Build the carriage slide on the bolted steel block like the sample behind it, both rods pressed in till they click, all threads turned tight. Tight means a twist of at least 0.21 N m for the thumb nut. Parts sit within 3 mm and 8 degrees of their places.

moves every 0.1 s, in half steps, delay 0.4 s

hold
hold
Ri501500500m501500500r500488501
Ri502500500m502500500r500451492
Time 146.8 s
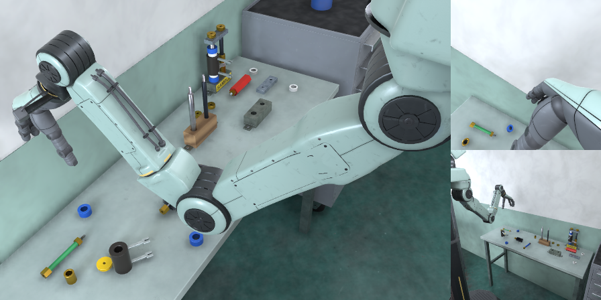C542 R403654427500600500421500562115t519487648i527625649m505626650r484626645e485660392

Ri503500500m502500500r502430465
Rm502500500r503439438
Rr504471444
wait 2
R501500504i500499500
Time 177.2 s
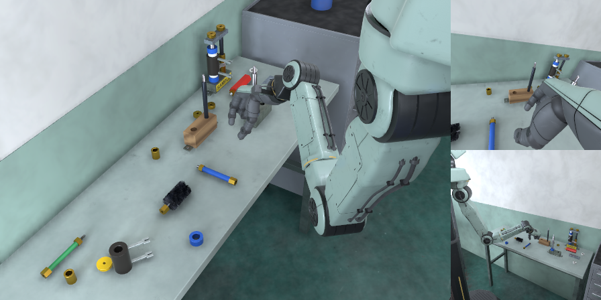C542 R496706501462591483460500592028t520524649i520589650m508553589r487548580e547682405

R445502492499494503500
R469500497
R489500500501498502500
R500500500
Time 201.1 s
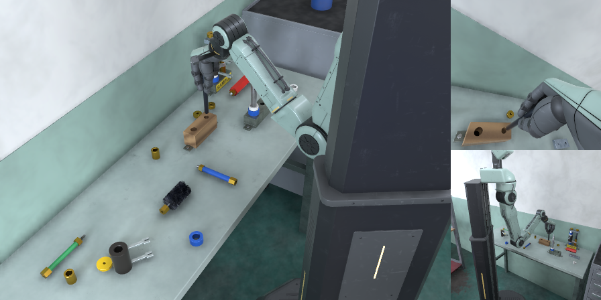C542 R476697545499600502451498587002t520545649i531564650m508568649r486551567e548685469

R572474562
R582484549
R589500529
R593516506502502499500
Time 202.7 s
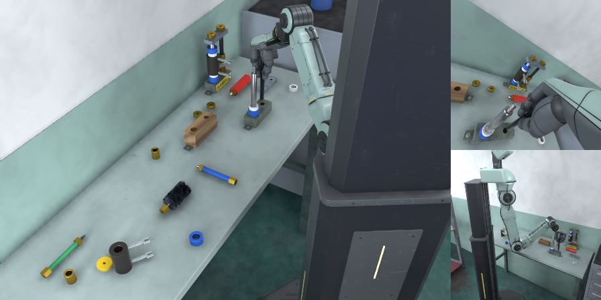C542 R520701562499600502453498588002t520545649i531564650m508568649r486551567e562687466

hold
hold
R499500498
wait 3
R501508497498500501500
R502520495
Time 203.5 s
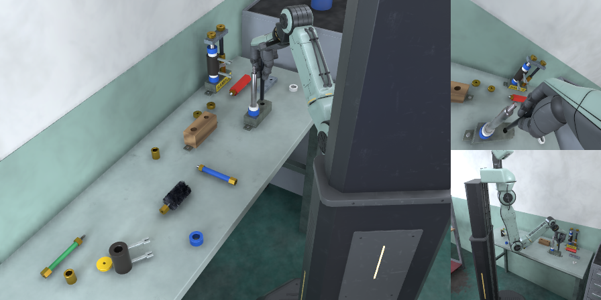C542 R520701562500600502453498588002t520545649i531564650m508568649r486551567e562687466

R500524496
R499522498
hold
R501510497
hold
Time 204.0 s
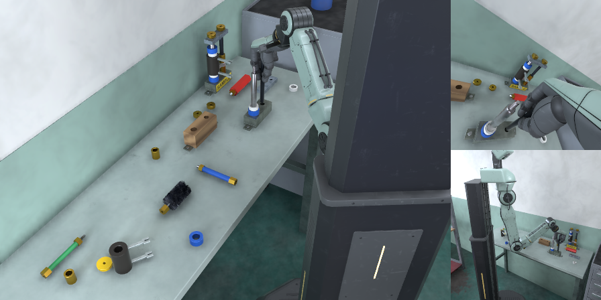C542 R520703562499600501453499588002t520545649i531564650m508568649r486551567e562688465

hold
R500500500
R498494501
R496502501
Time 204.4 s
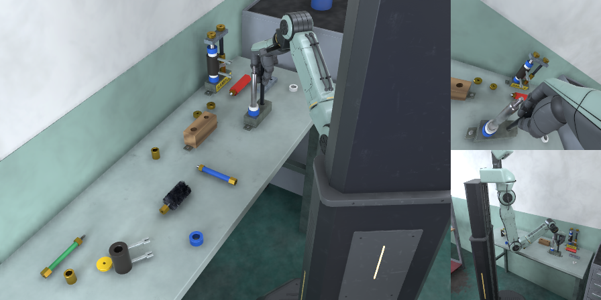C542 R520705561499600502453498588001t520545648i531564650m508568649r486551567e562688464

R498510501
R502510499
R502510499
hold
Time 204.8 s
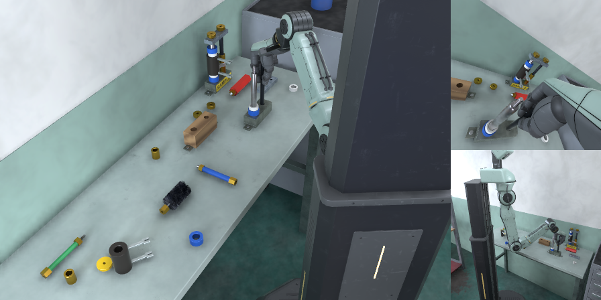C542 R520705562499600501453499588002t520546648i531564650m508568649r486551567e562688464

R500510500
hold
R499500498
R499494496
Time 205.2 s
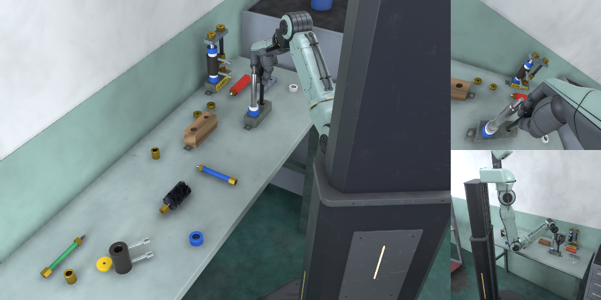C542 R520705562499600502453498588001t520546648i531564650m508568649r486551567e562688464

R499502498
R501510497
R501510497
hold
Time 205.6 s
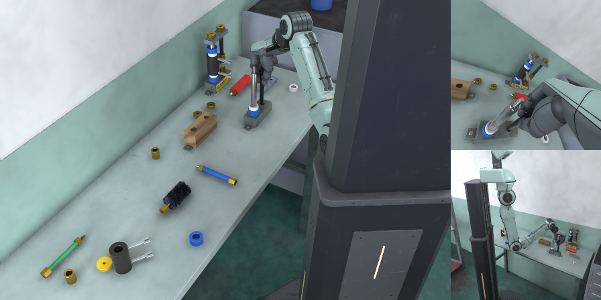C542 R520705561499600501453498588001t520546648i531564650m508568649r486551567e562688464

hold
R502500499
R503494497
R503502497
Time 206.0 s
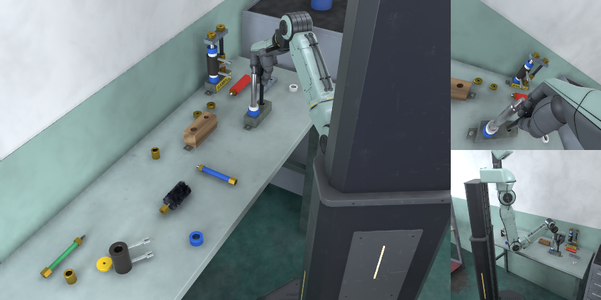C542 R520705561499600502453498588001t520546648i531564650m508568649r486551567e562688463

R502510499
R502510499
R500510500
hold
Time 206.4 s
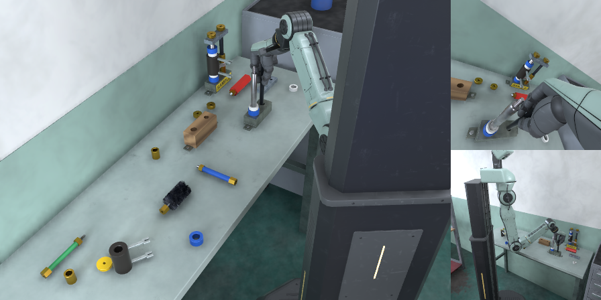C542 R520705561499600501453499588002t520546648i531564650m508568649r486551567e562688463

hold
R502500499
R504494500
R503502501
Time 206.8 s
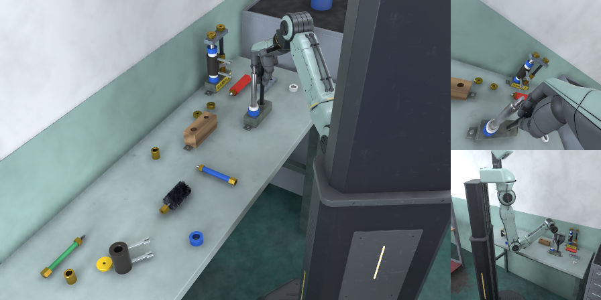C542 R520705561499600502453498588001t520546648i531564650m508568649r486551567e563688463

R501510502
R500510500
hold
hold
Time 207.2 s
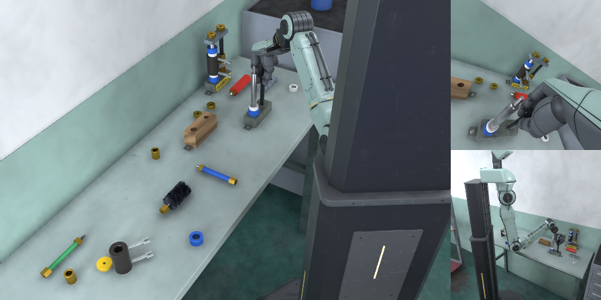C542 R521705561499600501453499588001t520546648i531564650m508568649r486551567e562688463

hold
R500512500
R500524500
R499526498
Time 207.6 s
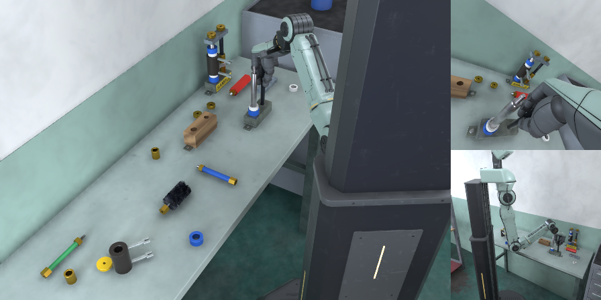C542 R521706561499600501453499588002t520546648i531564650m508568649r486551567e563688463

R501522497
R502522499
R501528497
R499534498t501517494i498491496m500494498
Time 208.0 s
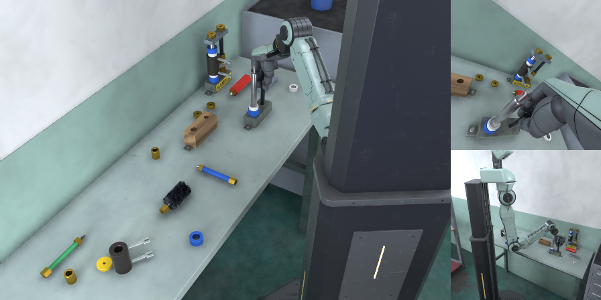C542 R521710561499600501453499588002t520546648i531564650m508568649r486551567e563688462

R499540498t502517494i498492497m500493497
R501540497
hold
hold
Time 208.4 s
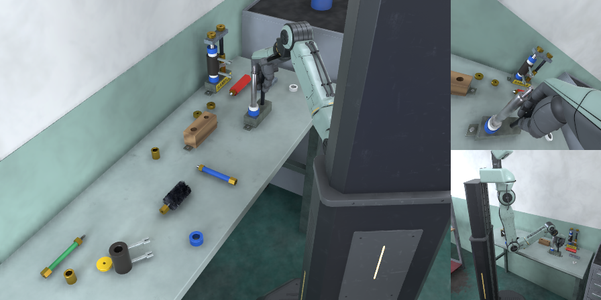C542 R521712562499600503453497588001t519546648i531564650m508568649r486551567e563688460

R503524497
R502510495
R503496497
R503486497
R501486497
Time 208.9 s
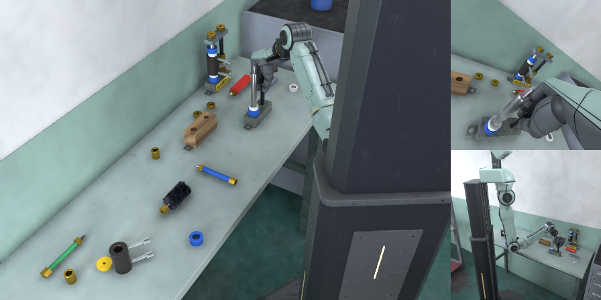C542 R520712562499600503453497588001t520545649i531562649m508567648r486551567e563688461

hold
hold
Rt501508498i498496499m500495498
Rt500499500i500499500m500499500
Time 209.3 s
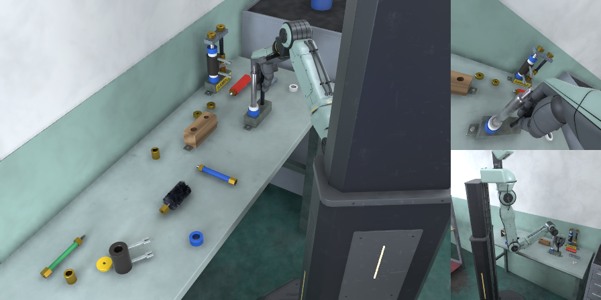C542 R521711561500600501453499588001t520546648i531564650m508569650r486551567e563688461

Ri500501500m500501500
hold
Rt500500499i500501499m500500499
Rt500499499m500500499
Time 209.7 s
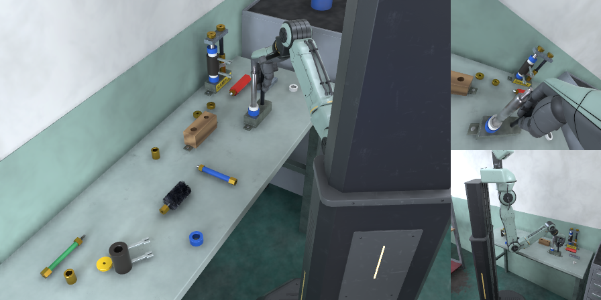C542 R521711561500600501453499588001t520547648i531564650m508570650r486551567e563688461

Rt500495500i500505499m500504499r500500501
Rt500490500i500512499m500509499r500498506
Rt500490501i500515499m500511499r501497508
Ri499509500m500505500r501497508
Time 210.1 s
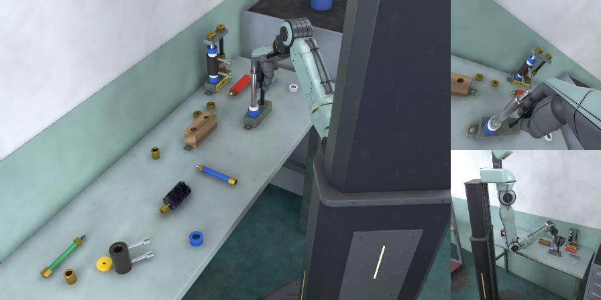C542 R521710561499600501453499588005t520545648i532566651m508572651r486551567e563688461

Ri499502501m500500501r501499507
Ri499498501m500497501
R500486500
R500462500r500500501
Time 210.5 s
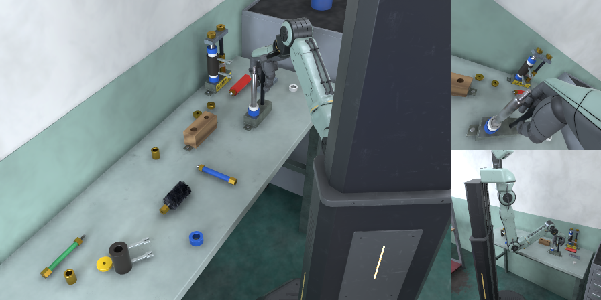C542 R521710561499600501453499588018t520538648i532574649m508578649r486550570e563688461

R500434500
R500412500
R500402500
R500404500
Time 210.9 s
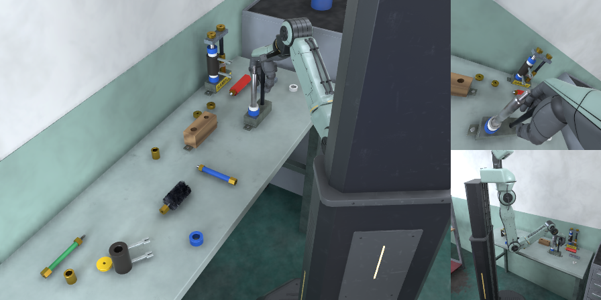C542 R521709561499600501453499588026t520534649i531579650m508579650r487548579e563688462

R495418493t500497500i500503500m500503500
R484440481498500501500t500493500i500507500m500507500
R469460459497498503500t500493500i500507500
R452476437496496506500
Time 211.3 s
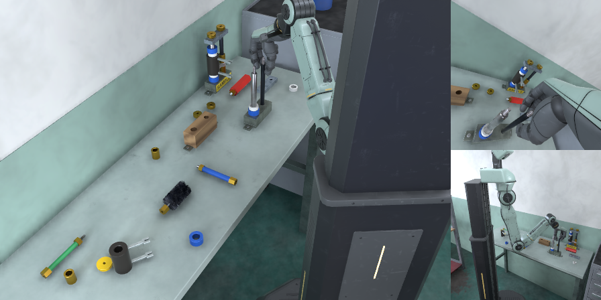C542 R521691561499600502453498588026t520533649i531578650m508579650r487548579e560686471

R441490422496496506500
R435500416496498506500
R434508414494498507500
R434512414494496507500
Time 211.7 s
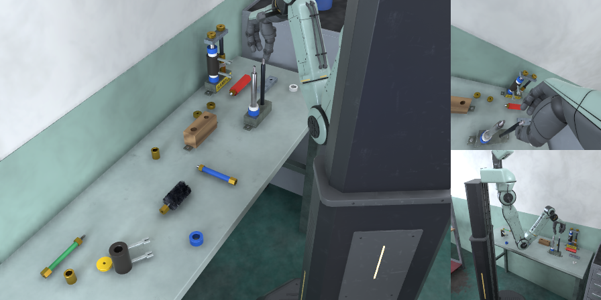C542 R518678558498600501453498588035t519529649i531583650m508583650r487548579e557685478

R436514416496496506500
R436516416496496506500
R434516414494496507500
R435518416494496507500
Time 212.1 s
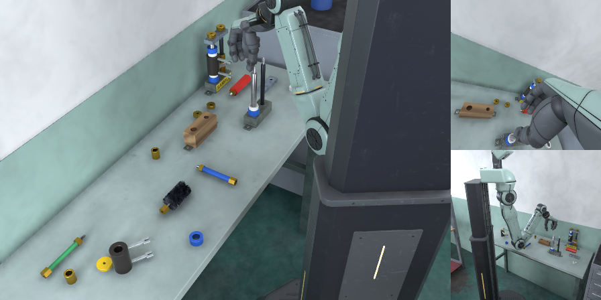C542 R503676538494600498451498587040t519526649i531586650m508586650r487548579e555686469

R437520417494496507500
R437520417494496507500
R436522416495496509500
R435522416497496508500
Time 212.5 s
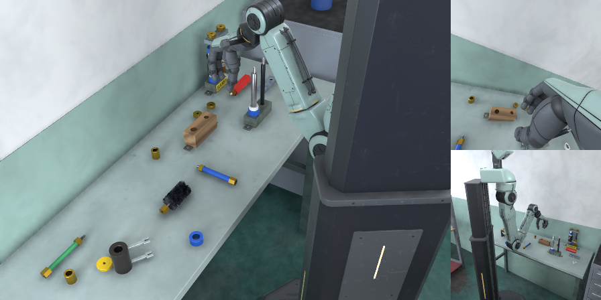C542 R489680519490599495449499586040t519526649i531586650m508586650r487548579e557688460

R436524416496496506500
R435524418494496507500
R435524418494496507500
R435524418494498507500
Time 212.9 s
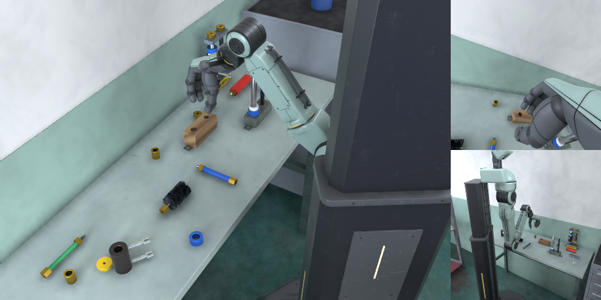C542 R475684501485599492447499585040t519526649i531586650m508586650r487548579e559688455

R437526417494498507500
R437528417494496507500
R435528418494496507500
R436528420494496507500
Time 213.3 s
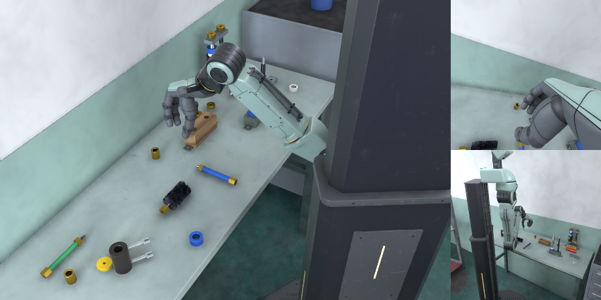C542 R460689482482598489445499583040t519526649i531586650m508586650r487548579e557688453

R438530419494496507500
R438532419494496507500
R438532419496496506500
R438532419496498506500
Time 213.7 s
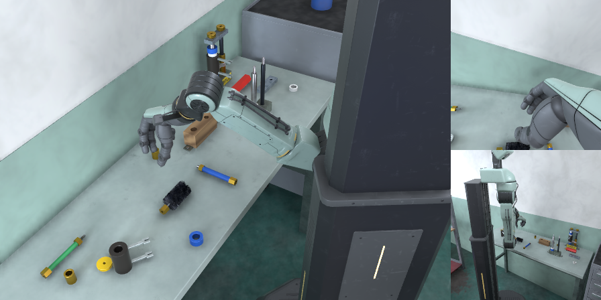C542 R448695465478597486443500582040t519526649i531586650m508586650r487548579e552687451

R437534422494498507500
R437536424494496507500
R437540424494496507500
R439542423494496507500
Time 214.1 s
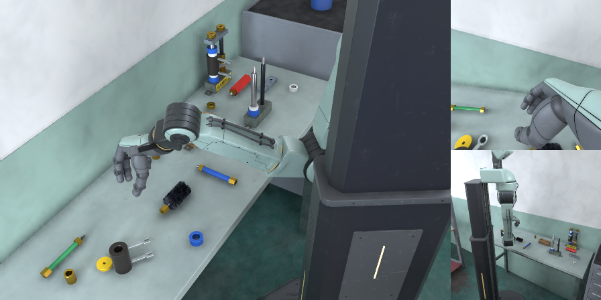C542 R434701447475595482441500581040t519526649i531586650m508586650r487548579e545686448

R443544428494498507500
R450546438496498506500
R459544452496498506500
R472536468
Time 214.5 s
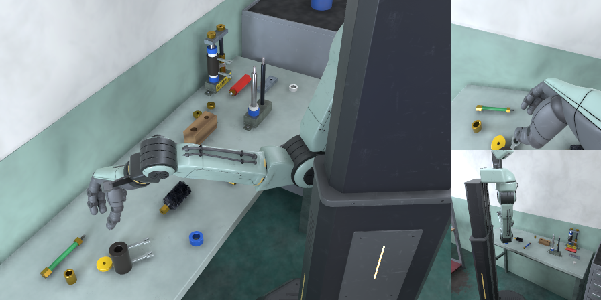C542 R418711427471593478439500579040t519526649i531586650m508586650r487548579e536683442

R485524484499498503500
hold
R499502503498500501500
hold
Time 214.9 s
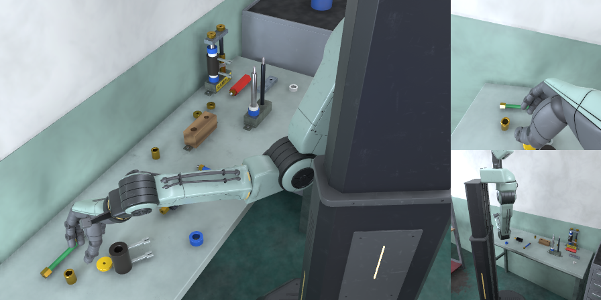C542 R407720412468591474438500578040t520526649i531586650m508586650r487548579e528680437

hold
hold
hold
R490508491
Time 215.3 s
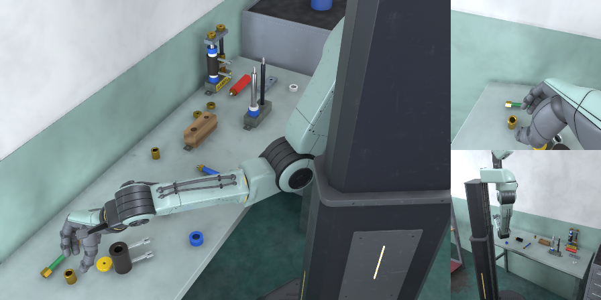C542 R405724410467591473437500578040t519526649i531586650m508586650r487548579e526679436

R481520484
R476526482
R476528482t500503500i500498500m500497500
R487526488t500507500i500495500m500494500
R496520495i500495500
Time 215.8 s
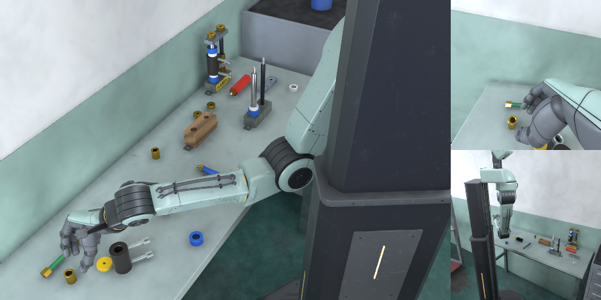C542 R405724409467590473437501578040t519526649i531586650m508586650r487548579e525679435

R500510500t500505500i500495500m500495500
Rt500503499i500498499m500498499
Rt500508498i499496499m500495498r500501498
Rt500501500i500499500m500499500r500500501
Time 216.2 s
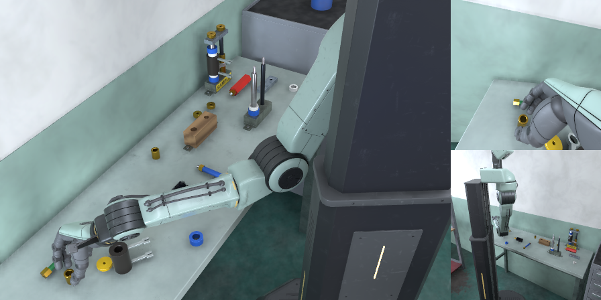C542 R400730406468591473437501578036t520529649i531584650m508583650r487548579e520676433

Rt500506499i500497500m500496499r500500499
Rt501510497i500494499m500495498r500500497
Rt501513496i499493498m500493497
R500502500t501508498i499495499m500495499r500500496
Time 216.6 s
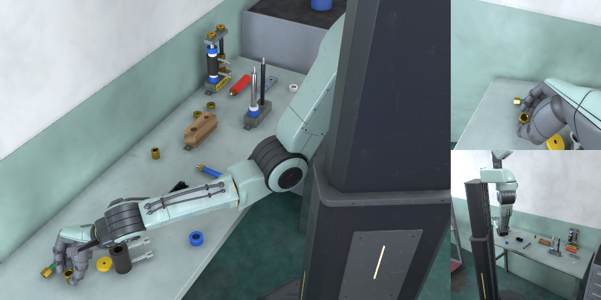C542 R400732406467591473437500578024t520535648i531579649m508578649r487548579e520676433

Rt500504499i499497499m500496499r500500497
R500502500m500497500r500500497
Rt500504499r500500497
Ri500498500r500501497
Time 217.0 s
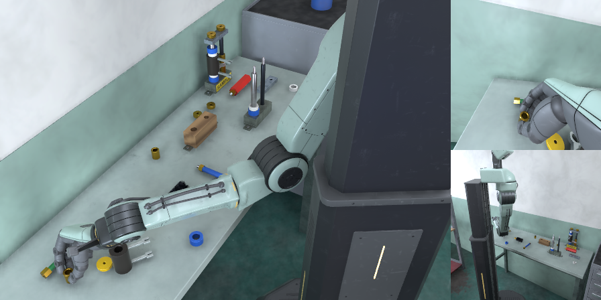C542 R400732406467591473437501578016t520540647i531576649m508575648r487549576e520676433

Rt500506499r500501497
R503490501t501508498i500497499m499496498r500501497
R503468503r499501498
R510448513t501509498i499495499m500494499r499501498
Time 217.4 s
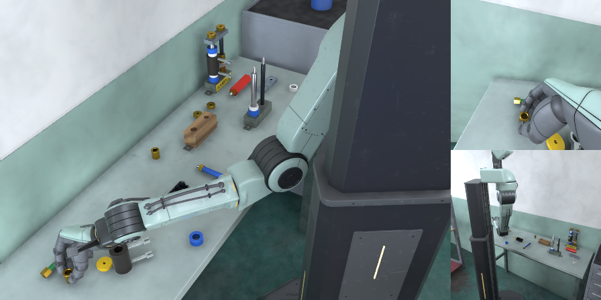C542 R400732406467591473437500578017t520539647i530575649m508575649r487549572e520675433

R527438535500502500500t500507498i499496499m500496499r499502499
R541440555t500508498i499495499
R552444566500502500500t501509498m500495498
R557450574500504500500i500495499
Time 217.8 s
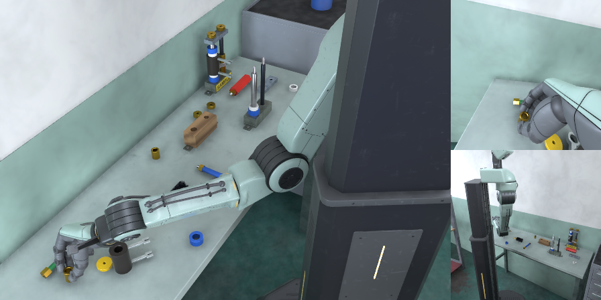C542 R400730406467591473437500578016t520539648i531575649m508574649r487550569e521676433

R558456576
R560460580502502499500
R562460581502504499500
R562462581
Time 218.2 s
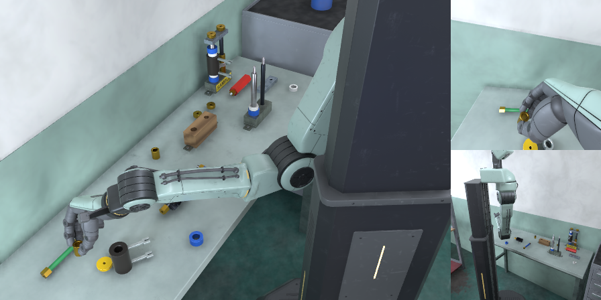C542 R408716417467590474438500579016t519540648i530575649m508574649r486552568e529681439

R561464579500502500500
R562466581500502500500t501510497i499494498m499494498
R562466581500504500500
R560466582
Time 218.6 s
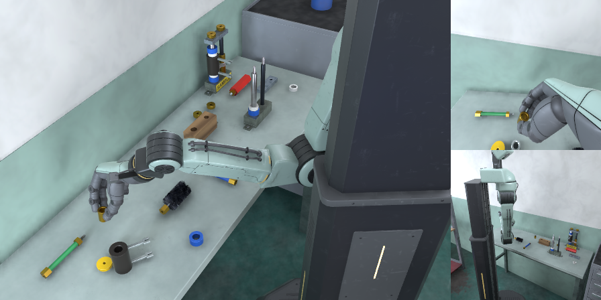C542 R420708432466591474440500580016t520540648i531575650m508574649r486552568e541685446

R563468583502504499500
R563470583
R562470581
R562470581500504500500
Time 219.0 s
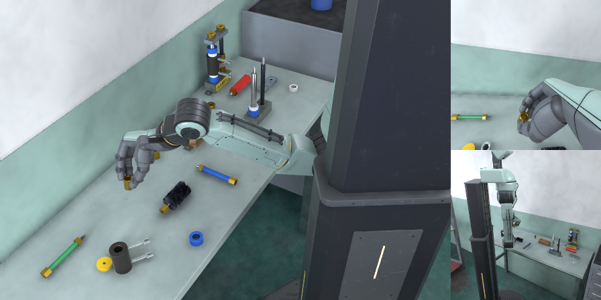C542 R435699451465590475442500581015t520539648i531574649m508573649r486552568e553688450

R563470583
R563472583501504497500
R563472583
R562474581502504499500
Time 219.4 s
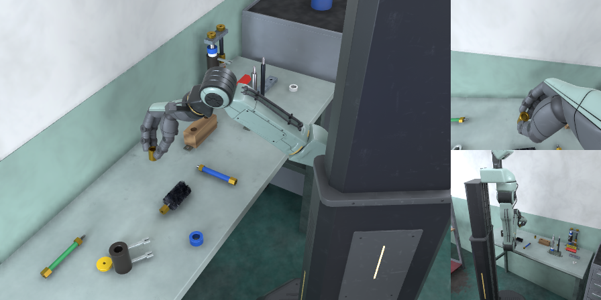C542 R449692469465590476443500582015t520539648i531574649m507573649r486552568e562688452

R560476580
R560476580502504499500
R560476580
R560478580499504498500
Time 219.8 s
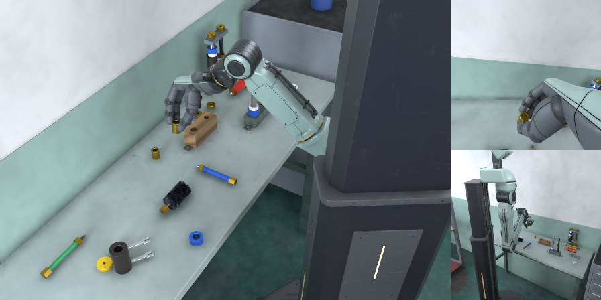C542 R463686488464590476445500584015t520539648i531574649m507573649r486552568e566688452

R560480580
R561480579502502499500
R563478583502504499500
R564480584
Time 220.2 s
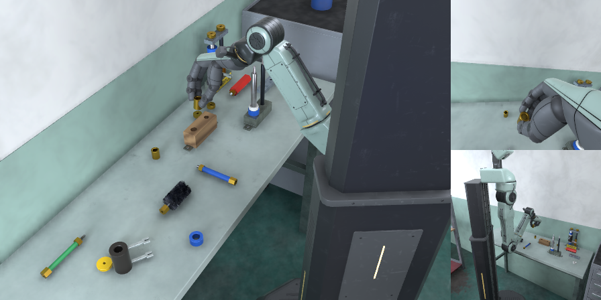C542 R476680505464590478447500585015t520539648i531574649m507573649r486552568e565688453

R563482583
R564484584501504497500
R564484584
R565486584500504500500
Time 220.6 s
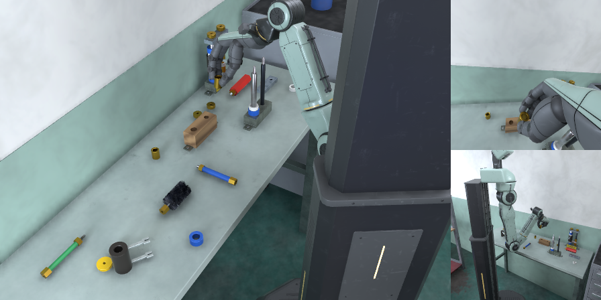C542 R490676523463590478449500586015t520539648i531574649m507573649r486552568e561688460

R565492582500504500500
R562500581
R553510569501504497500
R540522553
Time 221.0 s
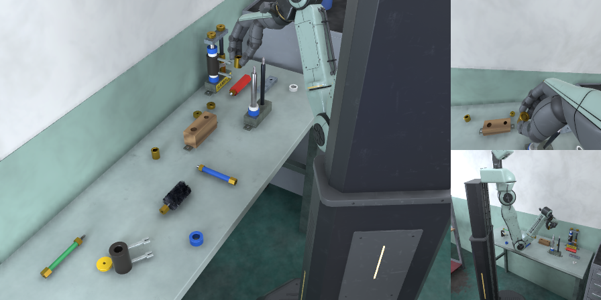C542 R504672541463591479450500587015t520539648i531574649m507573649r486552568e560686474

R523530532502502499500
R511530513
R503518501
Rt501509498i499495499m501495498
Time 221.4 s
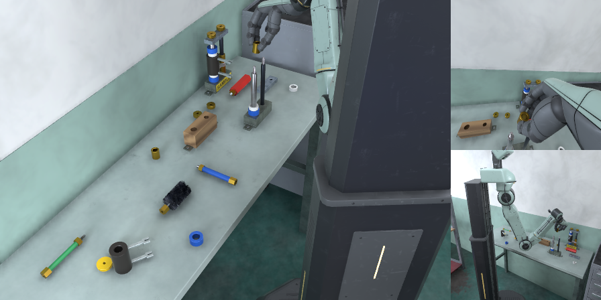C542 R517672559463590479452500588015t520539648i531574649m507573649r486552568e563683485

Rt501507498i499496499m501496498
hold
R500500500m500496499
hold
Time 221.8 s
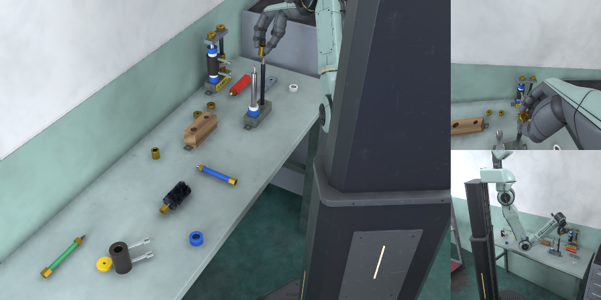C542 R521678563463591480453500588015t520539648i531574649m507573649r486552568e564683484

hold
R504520499
R508538499
R506540500
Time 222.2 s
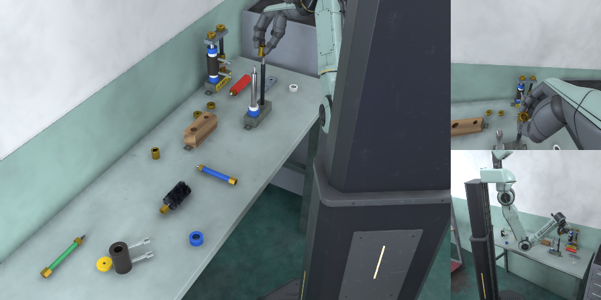C542 R521678563463591480453500588016t520539648i531574650m509573649r486552568e564683484

R502534499
R501536497
R500542500t501509498m499496498
R500558500t502510498i499495499m499495498
